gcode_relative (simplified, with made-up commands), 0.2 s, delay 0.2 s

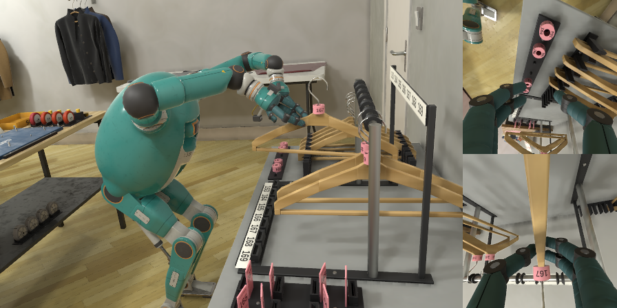R 618 -312 228, 82 -12 -56, 16 99 1, 6, tips 0 -11 145, 12 12 146, -12 12 146. L 489 132 122, 16 -52 -84, 95 31 -1, 42, tips 0 30 145, 12 -29 146, -12 -29 147. Base. Camera 752 -1446 547, -28 90 -33, 96 26 -10

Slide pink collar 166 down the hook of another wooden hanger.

T1 G91 G1 X15.3 Y-44.8 Z-3.1 A0.1 B0.2 C3.5 S0.0
T2 G91 G1 X-1.0 Y-0.9 Z-19.3 A0.0 B0.0 C0.0 S41.8
